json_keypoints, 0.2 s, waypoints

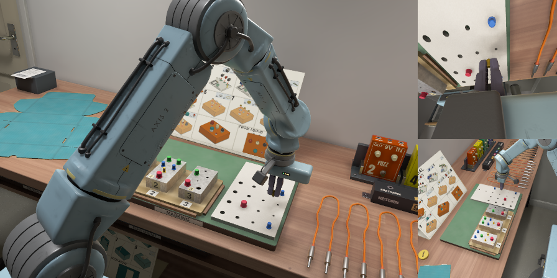R 520 -224 933, 1 0 -100, -1 -100 0, 5. Base. Camera -200 -325 1441, 82 32 -47, 39 -92 6
{"arm": {"points": [518.6, -224.7, 1052.7, 520.0, -211.5, 932.8, 519.9, -236.7, 932.6]}, "base": [0.0, 0.0, 0.000]}

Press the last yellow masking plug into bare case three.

{"arm": {"points": [509.0, -181.0, 1069.7, 510.1, -170.1, 949.7, 510.0, -190.1, 949.6]}}
